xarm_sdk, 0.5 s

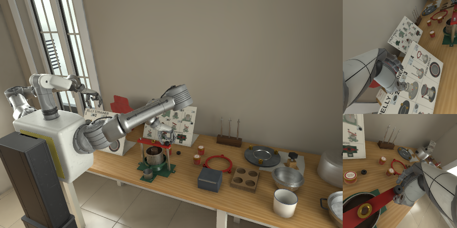R 523 -316 221, -1 0 -100, 58 -82 -1, 37, tips 14 24 134, 26 77 135, 6 77 135, -11 43 71. L 605 310 343, 0 0 -100, -78 63 0, 42, tips 14 -22 134, 25 -80 135, 7 -80 135, -11 -43 71. Base. Camera -560 -941 995, 80 43 -43, 44 -89 -6
right.set_servo_cartesian([523.1, -316.0, 221.2, -179.6, 0.4, 35.2])
right.set_gripper_position(301)
right.move_thumb(14.2, 24.1, 133.9)
right.move_index(26.1, 76.9, 135.3)
right.move_middle(6.5, 77.1, 135.5)
right.move_ring(-11.0, 43.2, 71.2)
left.set_servo_cartesian([605.3, 310.4, 342.8, -179.9, -0.2, -129.0])
left.set_gripper_position(345)
left.move_thumb(13.8, -21.6, 133.9)
left.move_index(25.5, -79.8, 135.5)
left.move_middle(6.7, -80.0, 135.3)
left.move_ring(-10.6, -43.3, 71.2)
base.move(0.0, 0.0, 0.0)

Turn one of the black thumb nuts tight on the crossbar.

right.set_servo_cartesian([522.2, -316.7, 220.0, -179.7, -0.1, 98.4])
right.set_gripper_position(228)
right.move_thumb(15.2, 28.1, 133.9)
right.move_index(26.1, 71.9, 135.3)
right.move_middle(6.5, 72.1, 135.5)
right.move_ring(-11.0, 43.2, 71.3)
left.set_servo_cartesian([605.1, 309.5, 342.9, -179.9, -0.1, -129.0])
left.set_gripper_position(344)
left.move_thumb(13.4, -21.1, 133.9)
left.move_middle(6.7, -79.9, 135.3)
left.move_ring(-10.7, -43.9, 71.1)
base.move(0.1, 0.1, 0.0)
